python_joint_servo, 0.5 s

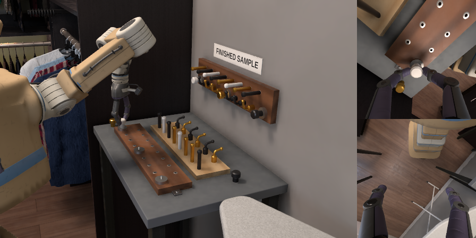R joints 161 5 -118 89 -77 68 75, 324 -122 1105, 0 0 -100, 0 100 0, 126, tips 0 -74 146, 0 74 147. L joints 139 38 56 122 72 29 -160, -4 585 919, 0 0 -100, 26 -97 0, 21, tips 0 19 145, 0 -18 146. Torso joints 381. Base. Camera 919 -323 1423, -55 75 -36, 81 59 1
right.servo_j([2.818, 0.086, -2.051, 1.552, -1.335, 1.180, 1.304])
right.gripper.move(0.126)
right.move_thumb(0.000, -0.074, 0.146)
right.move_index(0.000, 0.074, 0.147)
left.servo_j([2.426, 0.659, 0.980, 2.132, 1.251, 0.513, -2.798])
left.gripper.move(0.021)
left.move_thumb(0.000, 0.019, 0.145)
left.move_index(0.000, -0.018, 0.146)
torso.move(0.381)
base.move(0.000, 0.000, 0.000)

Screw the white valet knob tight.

right.servo_j([2.814, 0.089, -2.047, 1.556, -1.334, 1.175, 1.310])
left.servo_j([2.446, 0.649, 0.989, 2.132, 1.221, 0.520, -2.674])
left.gripper.move(0.025)
left.move_thumb(0.000, 0.022, 0.146)
left.move_index(0.000, -0.022, 0.146)
torso.move(0.382)
